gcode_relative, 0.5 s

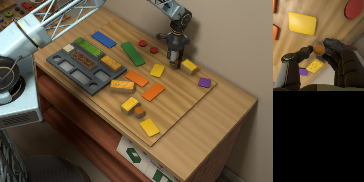R 839 283 60, 0 0 -100, 49 87 0, 37, tips 0 -29 175, 30 26 177, 0 31 179, -30 25 177. Base. Camera 280 -861 1243, 20 63 -75, 96 -28 2

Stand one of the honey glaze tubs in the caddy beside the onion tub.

G91 G1 X-20.7 Y7.3 Z74.5 A0.5 B-0.1 C-0.5 S21.7
M100 (thumb) 0.0 1.4 0.2
M100 (index) 0.0 -1.7 0.0
M100 (middle) 0.0 -3.1 0.4
M100 (ring) 0.0 -1.7 0.0
